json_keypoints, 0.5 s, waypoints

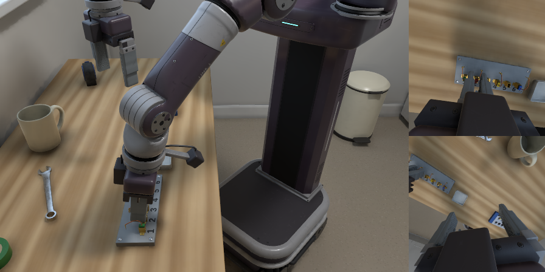R 513 -118 936, 0 0 -100, 0 -100 0, 94. L 633 86 760, 12 -12 -99, -71 -71 0, 15. Camera 852 468 1245, -58 -56 -59, -69 72 0
{"right": {"points": [513.5, -118.4, 1056.1, 513.3, -61.5, 936.1, 513.3, -175.5, 936.1]}, "left": {"points": [619.5, 101.0, 878.4, 621.1, 74.1, 760.1, 645.9, 98.9, 760.0]}}

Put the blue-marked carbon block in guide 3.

{"right": {"points": [513.6, -118.1, 1056.3, 513.4, -61.2, 936.3, 513.3, -175.2, 936.4]}, "left": {"points": [617.8, 99.0, 899.3, 619.6, 72.5, 780.9, 644.4, 97.4, 781.0]}}
